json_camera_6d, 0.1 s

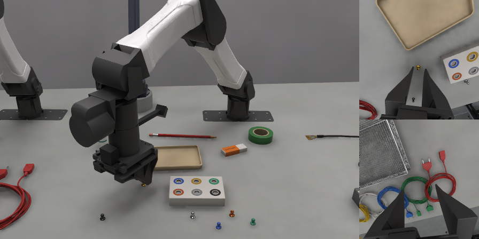R -434 35 721, 4 86 51, 100 -1 -5, 75. L -75 119 764, 1 89 46, 80 27 -54, 26. Camera 474, 0 -89 -45
{"right": {"position": [-0.434, 0.035, 0.721], "rotation": [0.037, -0.513, 0.858, 0.999, -0.011, -0.050], "gripper": 0.075}, "left": {"position": [-0.075, 0.119, 0.764], "rotation": [0.599, -0.372, 0.709, 0.801, 0.265, -0.537], "gripper": 0.026}}

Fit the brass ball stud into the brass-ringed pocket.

{"right": {"position": [-0.434, 0.035, 0.721], "rotation": [0.037, -0.513, 0.858, 0.999, -0.011, -0.050], "gripper": 0.075}, "left": {"position": [-0.076, 0.122, 0.766], "rotation": [0.599, -0.373, 0.709, 0.801, 0.265, -0.537], "gripper": 0.026}}
